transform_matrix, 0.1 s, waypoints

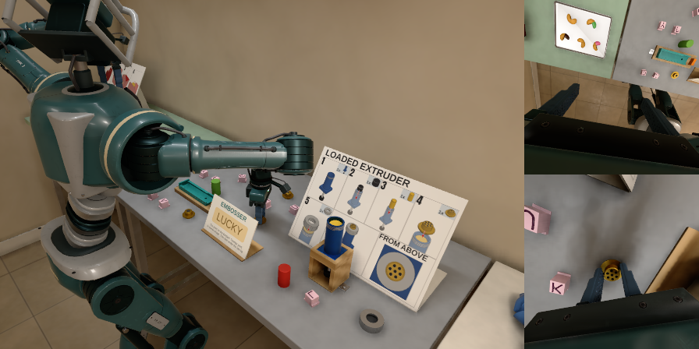R 427 -180 821, -1 0 -100, -86 -52 1, 30. L 252 382 1181, 0 0 -100, 0 -100 0, 110. Base. Camera -285 -893 1546, 62 62 -49, 71 -70 1
right matrix: 0.518 -0.855 -0.006 0.427 -0.855 -0.518 -0.004 -0.180 0.000 0.007 -1.000 0.821; gripper: 0.030
left matrix: 1.000 0.001 0.002 0.252 0.001 -1.000 0.001 0.382 0.002 -0.001 -1.000 1.181; gripper: 0.110
base: 0.000 0.000 0.000

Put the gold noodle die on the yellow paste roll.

right matrix: 0.518 -0.855 0.000 0.427 -0.855 -0.518 -0.001 -0.180 0.001 0.000 -1.000 0.821; gripper: 0.021
left matrix: 1.000 0.001 0.003 0.252 0.001 -1.000 0.001 0.382 0.003 -0.001 -1.000 1.181
